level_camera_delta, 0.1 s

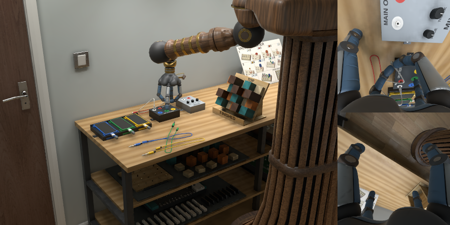R 885 655 2240, 0 100 0, -93 0 -38, 195, tips 0 -110 179, 109 0 179, 0 109 179, -109 0 179. L -4 891 2230, -2 99 -15, 99 0 -12, 3, tips 0 11 163, 115 0 177, 1 -12 163, -115 0 177. Base. Camera 938, 0 39 92, 100 1 0

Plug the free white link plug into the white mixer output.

R500500500t500500500i500500500m500500500r500500500 L500505500500500500497t499497498i503500498m502504497r497500499 B500500500
